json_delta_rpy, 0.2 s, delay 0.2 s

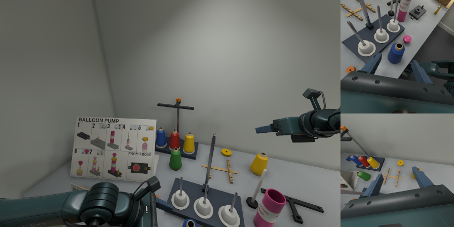R 485 -400 317, 79 0 -61, -1 -100 0, 80. L 319 -29 132, 6 -72 -69, -100 -9 1, 82. Base. Head -5 24. Camera 121 -8 559, 91 -8 -41, -9 -100 0

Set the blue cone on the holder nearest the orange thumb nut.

{"left": {"position": {"x": 2.0, "y": -17.0, "z": -15.7}, "rotation": {"roll": 0.0, "pitch": -0.5, "yaw": -0.6}}}
